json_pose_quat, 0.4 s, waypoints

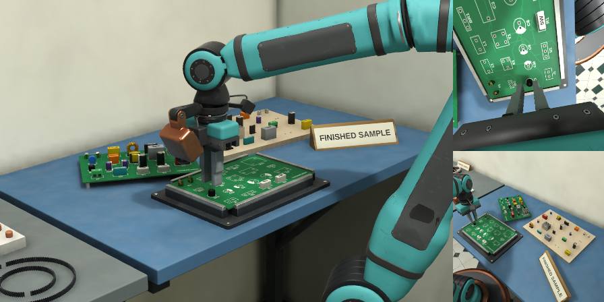R 338 118 65, 0 0 -100, -100 9 0, 19. Base. Camera -585 1161 601, 61 -72 -33, -77 -64 -1
{"arm": {"position": [0.338, 0.118, 0.065], "rotation": [0.001, -0.673, 0.740, 0.000], "gripper": 0.019}, "base": [0.000, 0.000, 0.000]}

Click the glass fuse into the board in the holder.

{"arm": {"position": [0.412, -0.019, 0.076], "rotation": [0.000, -0.507, 0.862, -0.002], "gripper": 0.044}}
